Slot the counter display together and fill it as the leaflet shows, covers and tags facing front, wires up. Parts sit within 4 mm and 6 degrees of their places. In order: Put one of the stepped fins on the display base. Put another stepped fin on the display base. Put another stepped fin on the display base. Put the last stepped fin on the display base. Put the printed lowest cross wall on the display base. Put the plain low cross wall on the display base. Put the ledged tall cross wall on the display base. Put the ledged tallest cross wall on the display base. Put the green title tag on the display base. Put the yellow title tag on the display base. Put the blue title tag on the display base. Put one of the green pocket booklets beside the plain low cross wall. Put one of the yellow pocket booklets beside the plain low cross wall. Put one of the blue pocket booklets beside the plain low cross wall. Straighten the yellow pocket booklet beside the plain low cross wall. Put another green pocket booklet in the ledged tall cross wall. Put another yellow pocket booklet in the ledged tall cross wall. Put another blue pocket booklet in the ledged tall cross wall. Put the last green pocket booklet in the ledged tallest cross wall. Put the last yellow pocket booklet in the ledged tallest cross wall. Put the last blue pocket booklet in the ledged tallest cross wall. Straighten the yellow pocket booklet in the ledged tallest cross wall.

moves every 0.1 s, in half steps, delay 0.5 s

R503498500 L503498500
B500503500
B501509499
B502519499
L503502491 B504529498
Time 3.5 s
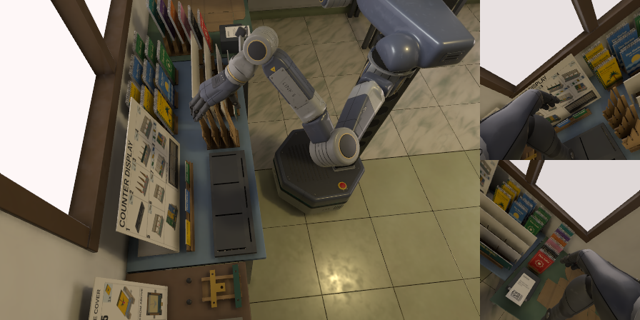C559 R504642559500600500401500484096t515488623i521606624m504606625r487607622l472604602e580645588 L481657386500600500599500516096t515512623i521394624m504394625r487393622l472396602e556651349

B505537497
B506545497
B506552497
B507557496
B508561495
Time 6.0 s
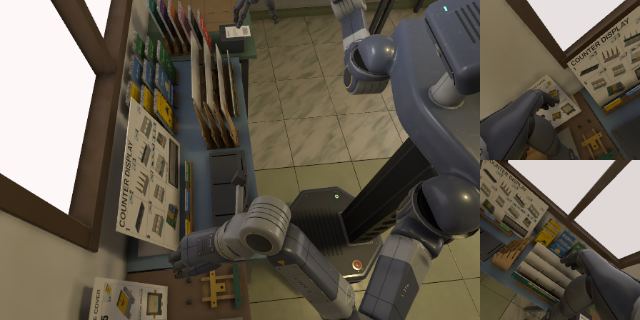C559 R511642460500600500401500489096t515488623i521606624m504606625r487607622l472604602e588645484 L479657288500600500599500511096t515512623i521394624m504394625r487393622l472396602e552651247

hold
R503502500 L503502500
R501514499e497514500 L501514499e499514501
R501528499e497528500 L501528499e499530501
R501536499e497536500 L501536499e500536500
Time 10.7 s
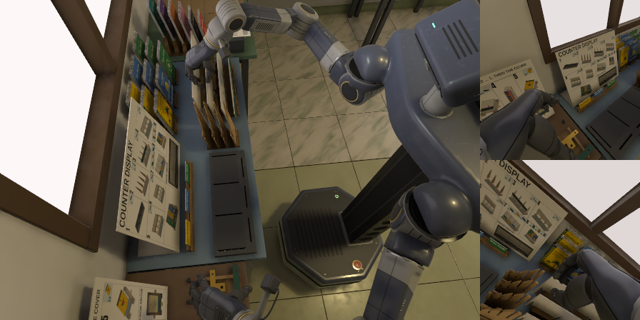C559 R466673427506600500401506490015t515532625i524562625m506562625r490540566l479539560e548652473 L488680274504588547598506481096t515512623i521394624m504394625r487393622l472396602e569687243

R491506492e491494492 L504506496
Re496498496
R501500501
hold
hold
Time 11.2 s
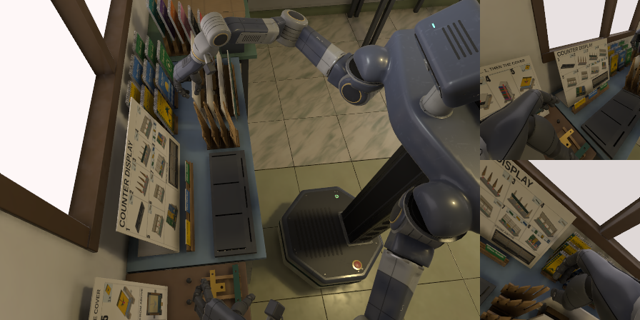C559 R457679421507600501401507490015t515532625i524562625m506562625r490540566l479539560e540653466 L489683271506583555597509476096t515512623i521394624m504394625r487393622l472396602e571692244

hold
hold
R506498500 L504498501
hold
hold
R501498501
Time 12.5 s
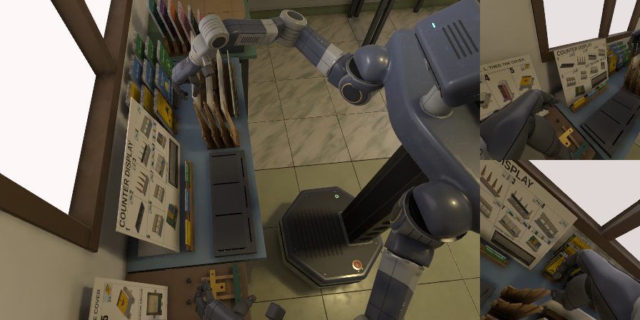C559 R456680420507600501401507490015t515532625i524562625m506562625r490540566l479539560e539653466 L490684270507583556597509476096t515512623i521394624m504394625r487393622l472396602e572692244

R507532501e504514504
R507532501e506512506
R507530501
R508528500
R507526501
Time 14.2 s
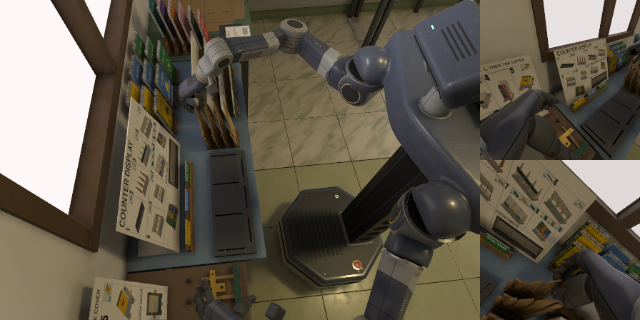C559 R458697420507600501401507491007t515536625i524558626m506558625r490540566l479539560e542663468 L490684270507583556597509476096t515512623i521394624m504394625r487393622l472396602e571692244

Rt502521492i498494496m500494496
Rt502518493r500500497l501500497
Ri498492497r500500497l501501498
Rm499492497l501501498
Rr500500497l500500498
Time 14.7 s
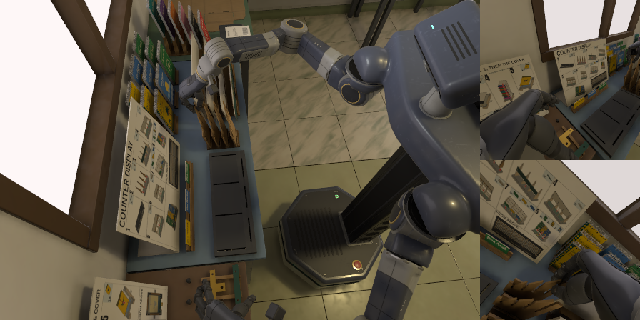C559 R458697420507600501401507491001t515538625i524553626m506554626r490540566l479539559e542663468 L490684270507583556597509476096t515512623i521394624m504394625r487393622l472396602e571692244

hold
Rm499492496r500501497l500500498
Rl501499501
hold
hold
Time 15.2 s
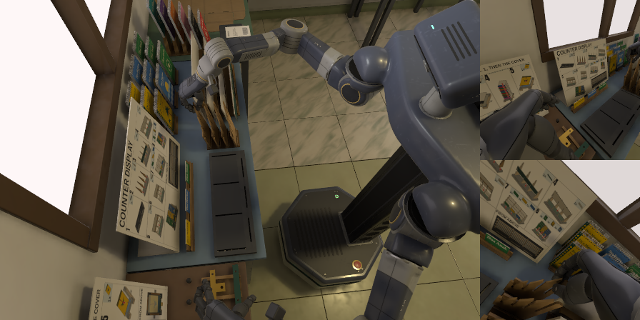C559 R458697420507600501401507491000t515541624i524555625m507555625r490540561l479540555e542663468 L490684270507583556597509476096t515512623i521394624m504394625r487393622l472396602e571692244

Rl501499502
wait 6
R496478499
R494458492
R499464460
R506480428e465480470
R509490409e461480463
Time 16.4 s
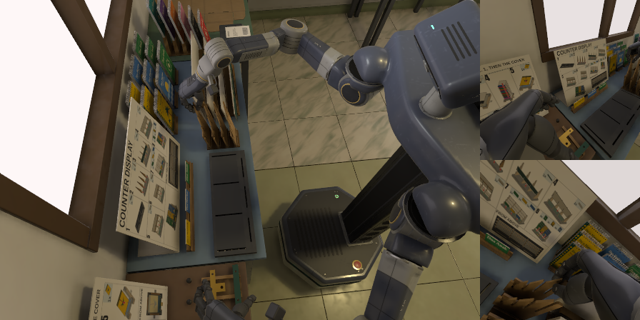C559 R458697420507600501401507491000t515541624i523554625m506555625r490541558l480538556e542663468 L490684270507583556597509476096t515512623i521394624m504394625r487393622l472396602e571692244

R511496405500498500500e462488461
R516500408499486501500e465496461
R519500413497474503500e474504469
R522500422496468504500e478510474
R524500426496466504500e483512478
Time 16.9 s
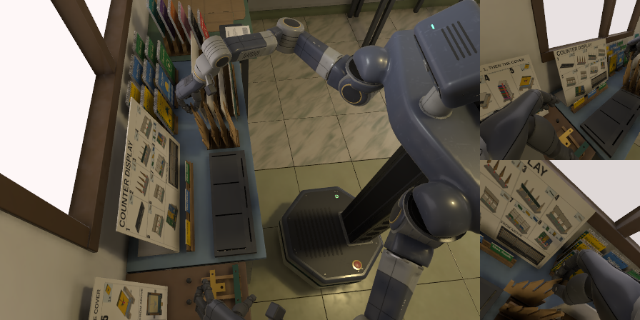C559 R457691412507600501401507491000t515541624i523554625m506554625r490541558l480538556e537658464 L490684270507583556597509476096t515512623i521394624m504394625r487393622l472396602e571692244

R524502429496464504500e484512479
R522502427496464504500
R521502429496464504500
R521502429496464504500
R521502429496464504500
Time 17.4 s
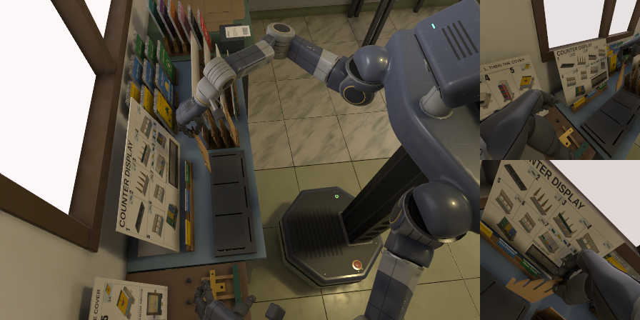C559 R461691387505600501403505474000t515541624i523555625m506554625r490541558l480538556e529657456 L490684270507583556597509476096t515512623i521394624m504394625r487393622l472396602e571692244

R521500429496464504500e481510465
R524500429496464504500e481508462
R524502429496464504500e481510459
R523502430496464504500e481510457
R523502430496464504500
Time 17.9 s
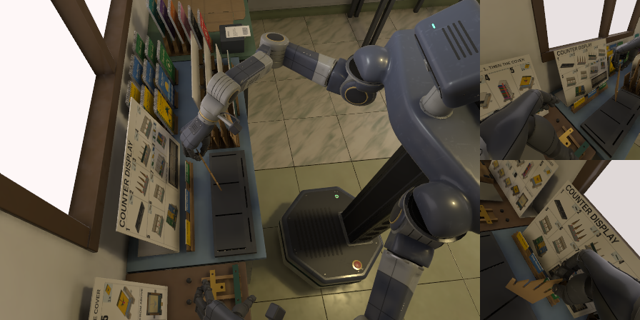C559 R466692367501600499418500443000t515541624i523555625m506554625r490541558l480538556e524661449 L490684270507583556597509476096t515512623i521394624m504394625r487393622l472396602e571692244

R521502429496464504500
R521502429496464504500
R523500430496464504500
R523500430497464506500e487506441
R523502430497464506500e489502437
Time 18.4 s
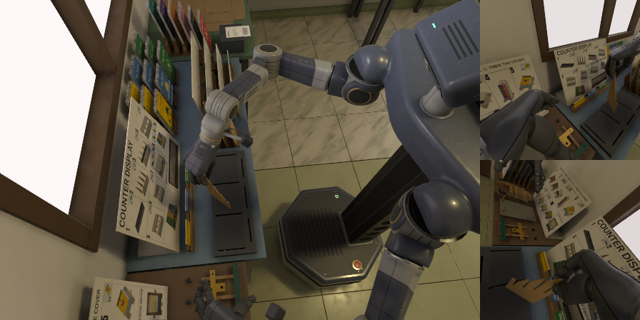C559 R472692346499600496442496419000t515541624i523555625m506554625r490541558l480538556e519664438 L490684270507583556597509476096t515512623i521394624m504394625r487393622l472396602e572692244

R523502430496464504500e491502434
R521502432496466504500e496506432
R520502436496468504500e497502431
R516500449497472503500
R512498464497480503500
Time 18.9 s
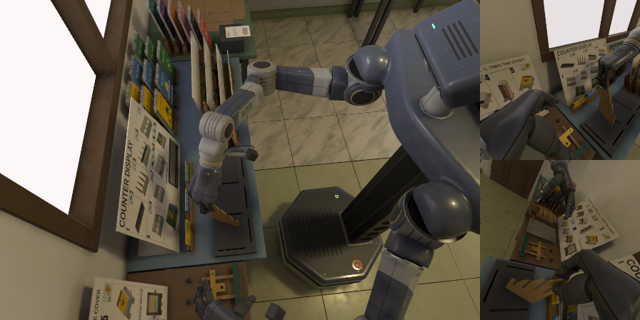C559 R477693326497600492474491404000t515541624i523555625m506554625r490541558l480538556e515667423 L490684270507583556597509476096t515512623i521394624m504394625r487393622l472396602e571692244

R508498483
R503498497499498501500
hold
hold
hold
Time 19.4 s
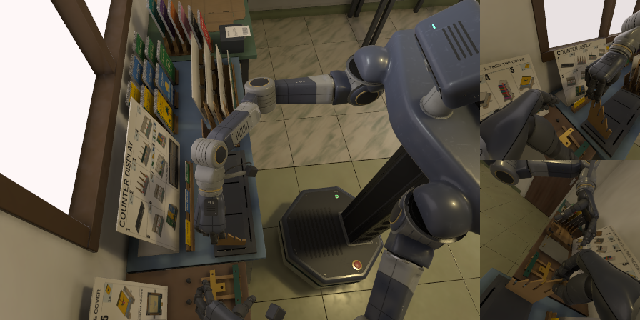C559 R482694308497599488505488401000t515541624i523555625m506554625r490541558l480538556e514667406 L490684270507583556597509476096t515512623i521394624m504394625r487393622l472396602e572692244

hold
hold
R502498504
hold
hold
hold
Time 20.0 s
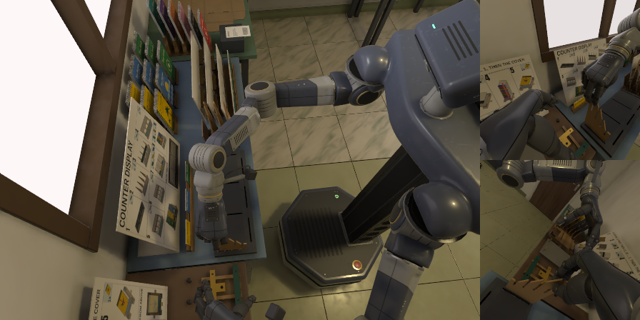C559 R483694305496599487510488401000t515541624i523554625m506554625r490541558l480538556e514667403 L490684270507583556597509476096t515512623i521394624m504394625r487393622l472396602e571692244

R504504504499496501500
R504508504499494501500
R502508504
R503504503
R503502503
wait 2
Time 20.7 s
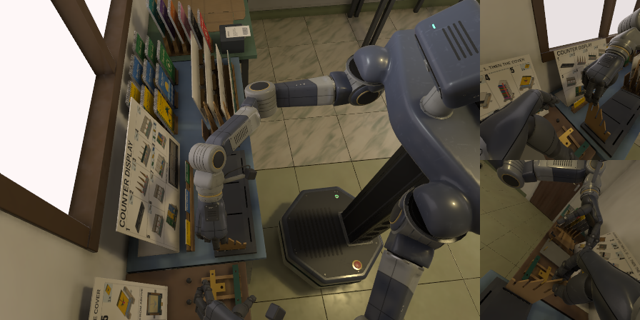C559 R483694305496599487511487401000t515541624i523555625m506554625r490541558l480538556e514668403 L490684270507583556597509476096t515512623i521394624m504394625r487393622l472396602e571692244

hold
R501500501
R501504501
R504508501
R506510503
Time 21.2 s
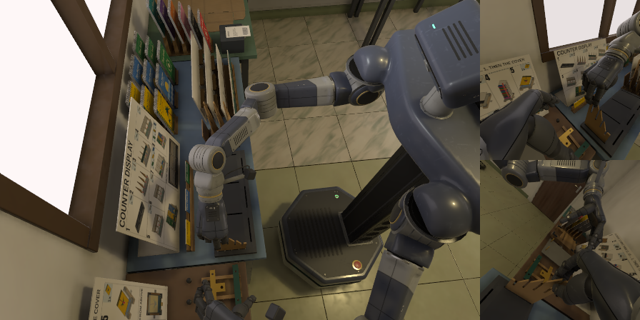C559 R483696306496599487512487402000t515541624i523554625m506554625r490541558l480538556e514669404 L490684270507583556597509476096t515512623i521394624m504394625r487393622l472396602e571692244

R506510503
R504510504
R497508503500500494500
R489508500500500492500
R489510500501500493500
R493510502
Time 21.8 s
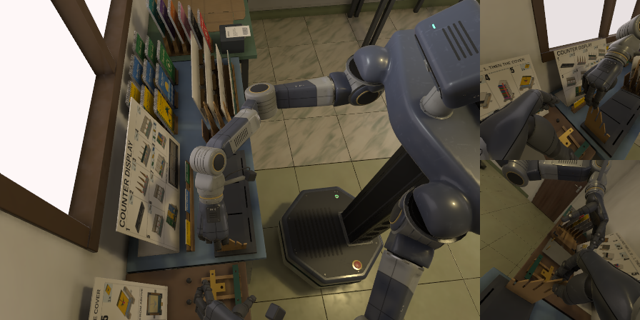C559 R483698306496599487512487402000t515541624i523554625m506554625r490541558l480538556e514670404 L490684270507583556597509476096t515512623i521394624m504394625r487393622l472396602e571692244

hold
hold
hold
hold
Rt501509497i499496498m500496498l500499501
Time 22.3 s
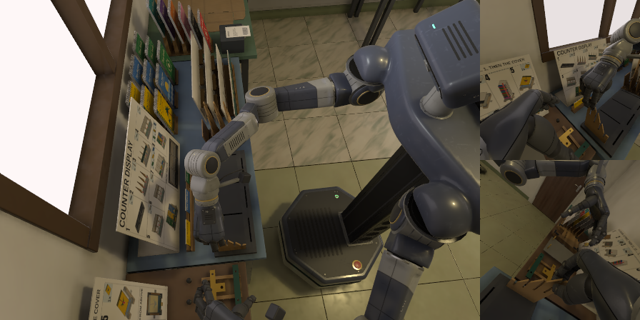C559 R481701305501599487511487401000t515541624i523554625m506554625r490541558l480538556e515671401 L490684270507583556597509476096t515512623i521394624m504394625r487393622l472396602e571692244

Rt500499500i500499500m500499500l500500501
Rt500498500i500501500m500501500l500501500
Rt500498500i500503500m500503500l500501499
Rt500497500i500504500m500504500
Rt500494500i500506500m500506500r500500502l501500501
Ri500504500m500504500r500500504l500500502
Rr500499503
Rl500500502
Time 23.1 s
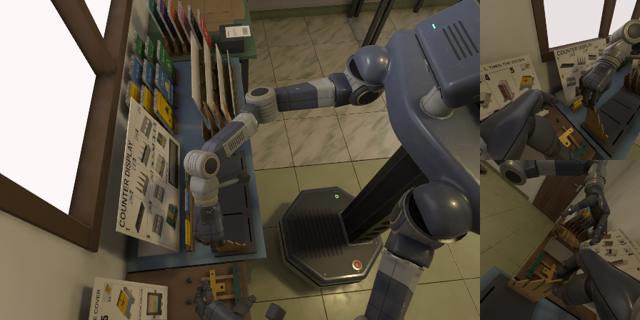C559 R481701305501599487511487401002t515538624i524556626m506555625r490541558l479538556e515671401 L490684270507583556597509476096t515512623i521394624m504394625r487393622l472396602e571692244

Rr500500502
R503486503r500500502
R503462503l500501501
R500442508500502500500r500500502e497466503
R499436521500508500500e493462513
R495450545501516499500r500500502e495478540
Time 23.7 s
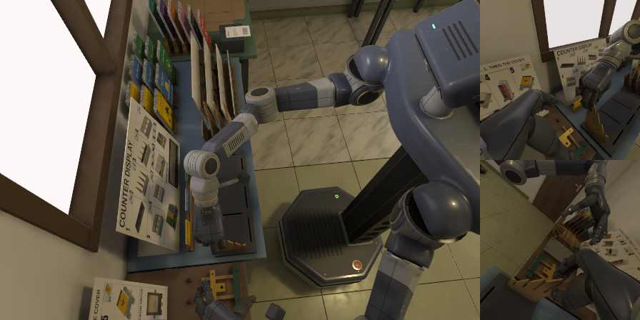C559 R481701305501599487511487401014t515532624i523561625m506561625r491540561l478538558e515671401 L490684270507583556597509476096t515512623i521394624m504394625r487393622l472396602e571692244

R492476572503526497500r499500502e499498571
R488492588503534497500e502506585
R488498591504536496500r500500501e507504585
R489498589504536496500e512498580
R489498589504534496500e516498576
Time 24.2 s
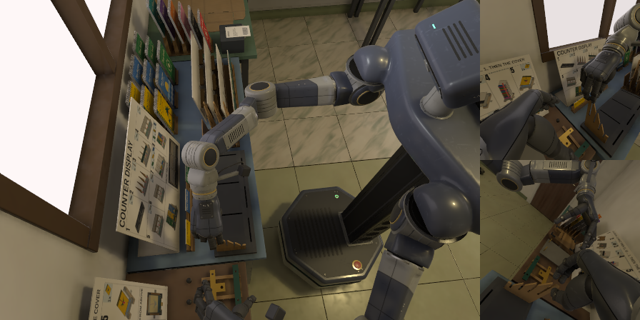C559 R481691307500599487509488401014t515532624i523562625m506561625r491540564l478539559e514665403 L490684270507582556597509476096t515512623i521394624m504394625r487393622l472396602e572692244

R489498589504534496500e520500572
R488496591504534496500e523494569
R488496591503534497500e525492566
R489498589503536497500
R489498589506536497500
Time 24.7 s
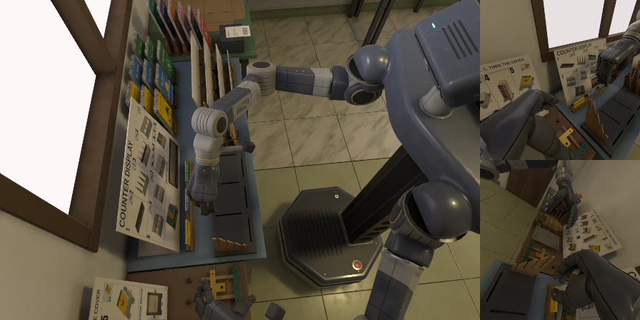C559 R478688329500600490478491403014t515532624i523562625m506561625r490540566l478539559e515665425 L490684270507583556597509476096t515512623i521394624m504394625r487393622l472396602e572692244

R488498591506534497500
R488496591504534496500e531488549
R489498589504534496500e534484549
R489498589504534496500
R486496589504536496500
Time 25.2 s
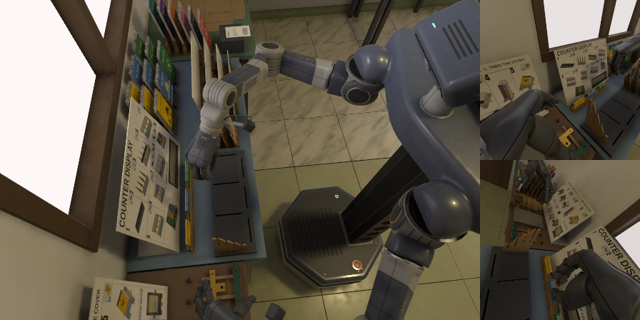C559 R474687351500600493450494413014t515532624i523562625m506561625r490540566l478539559e522664444 L490684270507583556597509476096t515512623i521394624m504394625r487393622l472396602e572692244

R486496589506536497500
R489498589504534498500e532486533
R489498589503534497500
R489496589504536496500
R488496588504536496500
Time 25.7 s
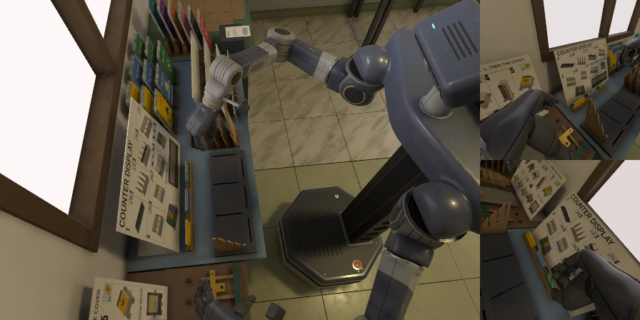C559 R470687379502600497422500437014t515532624i523562625m506561625r490540566l478539559e531662458 L490684270507583556597509476096t515512623i521394624m504394625r487393622l472396602e571692244

R488498585504534496500e522490518
R490504574504528498500e517492514
R494514555504520498500e513500510
R496516533501512499500e510500507
R499506513e500498500
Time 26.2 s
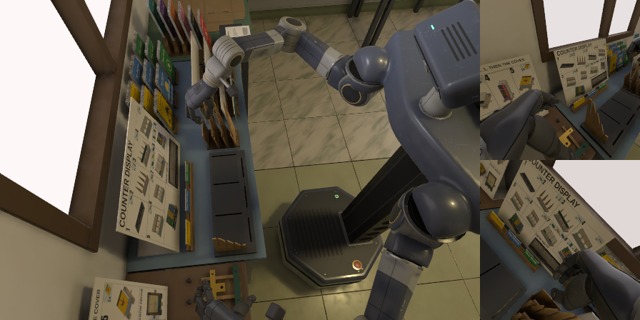C559 R467686403505600499406504467014t515532624i523562625m506561625r490540566l478539559e540659467 L490684270507583556597509476096t515512623i521394624m504394625r487393622l472396602e571692244

hold
R504498498501500501500
hold
hold
R504512498
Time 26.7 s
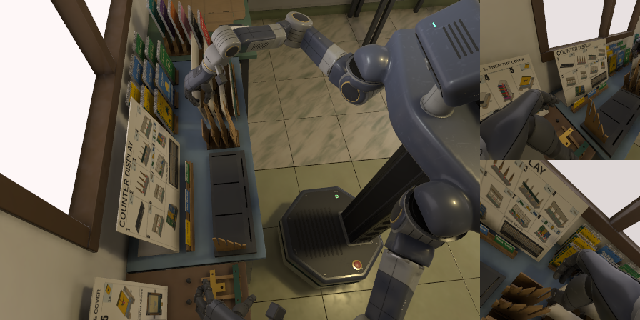C559 R464688420507600500401507489014t515532624i523562625m506561625r490540566l478539559e545658471 L490684270507583556597509476096t515512623i521394624m504394625r487393622l472396602e572692244

R507526498
R510530501
R510528501
R510528501
R507526501
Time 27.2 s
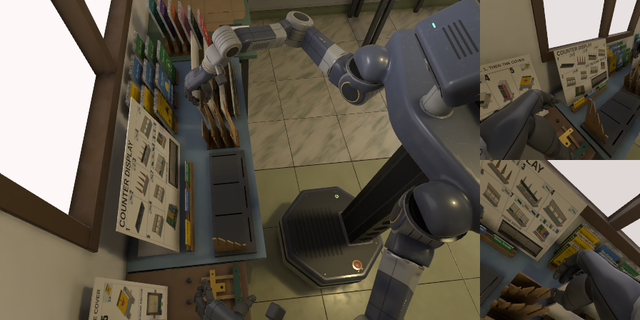C559 R464689421507600501401507490014t515532624i523562625m506561625r490540566l478539559e546658471 L490684270507583556597509476096t515512623i521394624m504394625r487393622l472396602e571692244

R506514500
R503502500
hold
hold
Rt500505500i500495500m500495500
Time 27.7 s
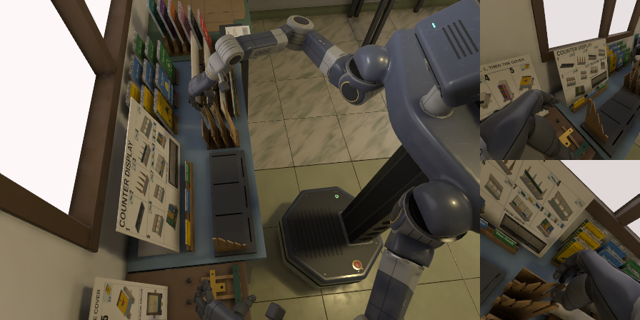C559 R466696421507600501401507490014t515532624i523562625m506561625r490540566l478539559e547663472 L490684270507583556597509476096t515512623i521394624m504394625r487393622l472396602e571692244

hold
Rt500505500i500494500m500495500
Rt500505500i500494500m500495500
Ri500494500m500495500
Rt500501500i500497500m500499500
Rt501507497i499497498m499498498r500500499
Rt502514495i498495497m499495497r500500497l501500497
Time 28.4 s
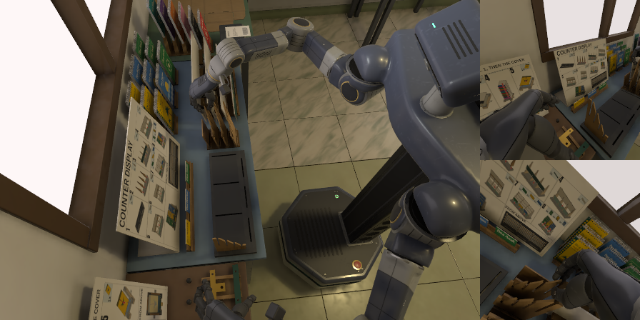C559 R466698421507600501401507490007t515536624i524558626m507558625r490540566l478539559e548664473 L490684270507583556597509476096t515512623i521394624m504394625r487393622l472396602e571692244

Rt502518493i498493496m499493496
Ri498492497r500500497
Ri498491497m500492496r500500497l501500498
Rl500500498
Rr500500497l500500498
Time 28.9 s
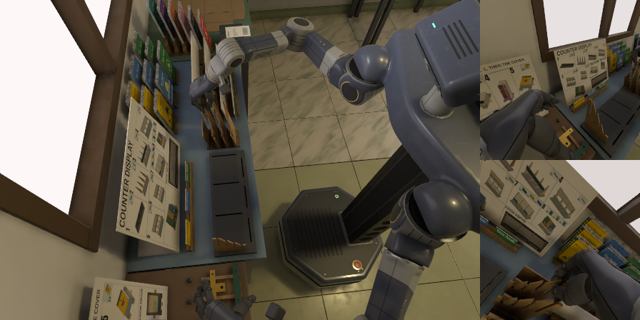C559 R466698421507600501401507490001t515538625i524553626m506554625r490540566l478539559e548664473 L490684270507583556597509476096t515512623i521394624m504394625r487393622l472396602e571692244

Rr500500497l500500498
hold
Rl501499502
Rl501499502
hold
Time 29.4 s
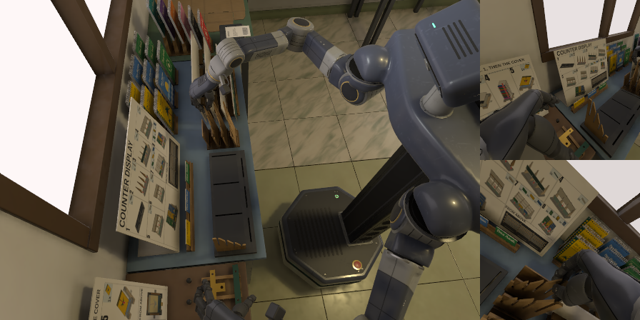C559 R466698421507600501401507490000t515540624i523553626m507554625r491540561l479539555e548664473 L490684270507583556597509476096t515512623i521394624m504394625r487393622l472396602e571692244

Rl501499501
hold
Rl501499501
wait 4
R499478499
R494460492e486474492
R498466462e473470482 Le499496501
R506482428e460476473
R509492409
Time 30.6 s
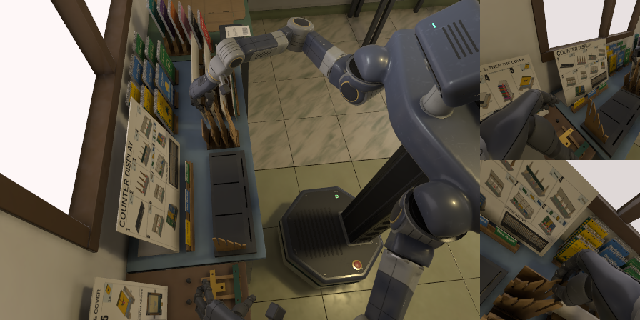C559 R466698421507600501401507490000t515540624i523553626m507554625r491540559l480537556e548664473 L490684270507583556597509476096t515512623i521394624m504394625r487393622l472396602e571692244

R509494406500498500500
R514498416499486501500
R515500426497474503500e474506478
R514500439496468504500e484506485
R513500449496466504500
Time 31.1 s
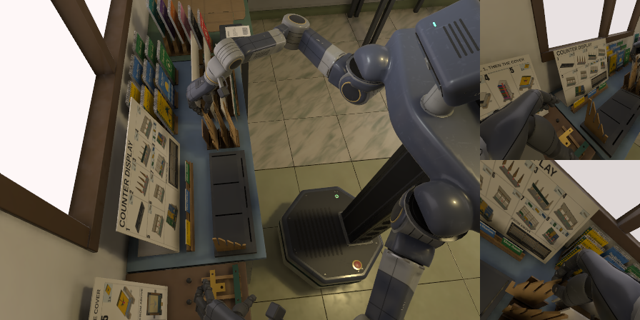C559 R466692410507600501401507490000t515540624i523553626m507554625r491540559l480537556e543659469 L490684270507583556597509476096t515512623i521394624m504394625r487393622l472396602e572692245

R513502452496464504500
R512502450496464504500
R513502452496464504500
R513500452497464506500
R513500452497464506500e485512481
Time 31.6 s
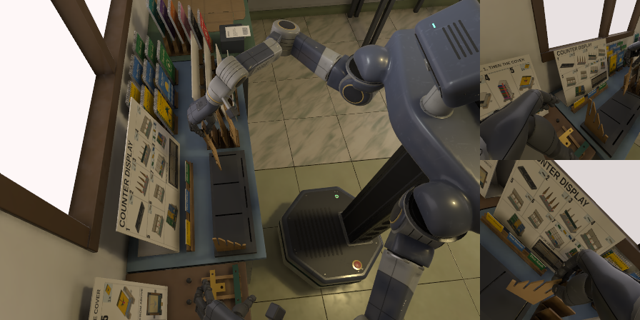C559 R469692389505600500405504471000t515540624i523553626m507554625r491540559l480537556e534658461 L490684270507583556597509476096t515512623i521394624m504394625r487393622l472396602e572692244

R513502452496464504500e485510481
R513502452496464504500
R513502452496464504500
R513500452496464504500
R513500452496464504500
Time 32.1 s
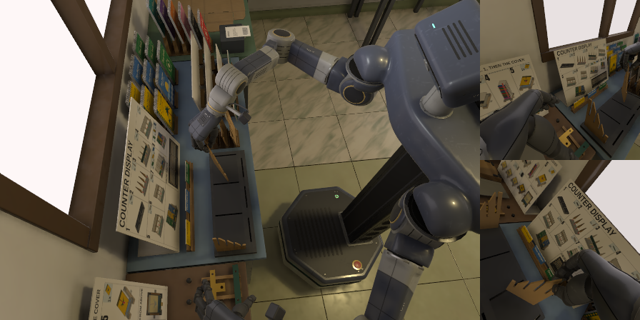C559 R472693375500600498420499440000t515540624i523553626m507554625r491540559l480537556e531663458 L490684270507583556597509476096t515512623i521394624m504394625r487393622l472396602e571692244

R513500452496464504500
R513502452497464503500e481508465
R512502453497464503500e479504461
R512502453496464504500e481508459
R513502452496466504500
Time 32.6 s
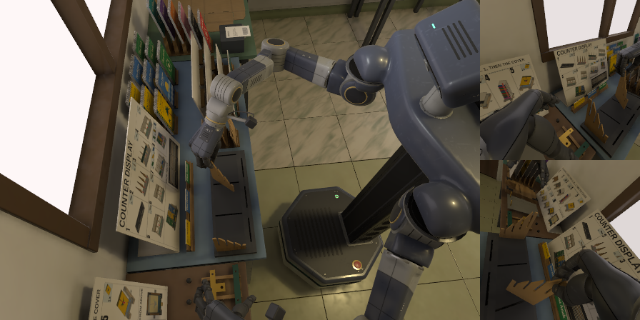C559 R474693361498600495445494416000t515540624i523553626m507554625r491540559l480537556e527667451 L490684270507583556597509476096t515512623i521394624m504394625r487393622l472396602e571692244

R513500452496466504500
R512500453497464506500
R512500456497466506500
R511500466497474503500
R508500477499482501500
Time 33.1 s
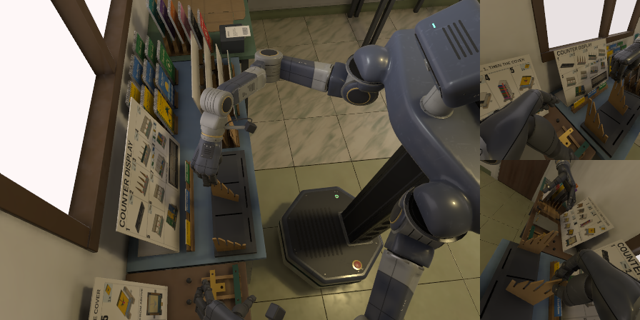C559 R477694347497600491477491403000t515540624i523553626m507554625r491540559l480537556e521670442 L490684270507583556597509476096t515512623i521394624m504394625r487393622l472396602e572692244

R505500489499490501500
hold
hold
hold
R500500503499498499500
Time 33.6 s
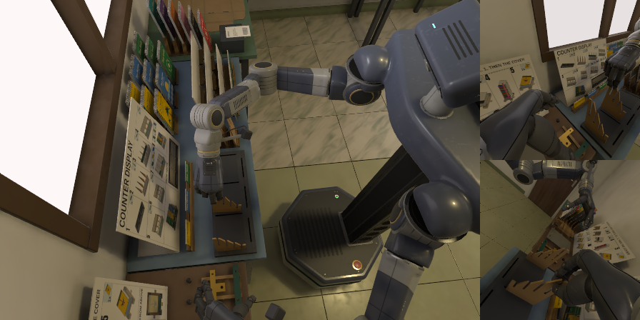C559 R480695335496599488507488401000t515540624i523553626m507554625r491540559l480537556e517671429 L490684270507583556597509476096t515512623i521394624m504394625r487393622l472396602e572692244

R499502504498498496500
R502502504498498496500
R503504503
hold
hold
